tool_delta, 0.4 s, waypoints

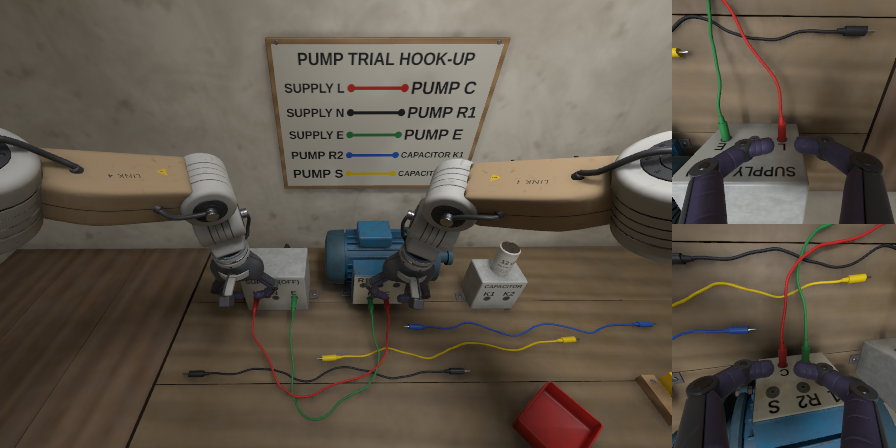R 116 527 379, -15 98 12, -98 -16 7, 19, tips 0 -18 130, 0 18 131. L -180 524 380, -1 99 12, -100 0 -6, 20, tips 0 19 130, 0 -18 130. Base. Head 0 40. Camera 1392, 0 65 76, 100 0 0

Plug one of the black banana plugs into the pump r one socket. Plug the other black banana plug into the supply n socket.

R533472452518492550501t500500500i500500500 L534536459493498448501t500500500i500501500 B500500500
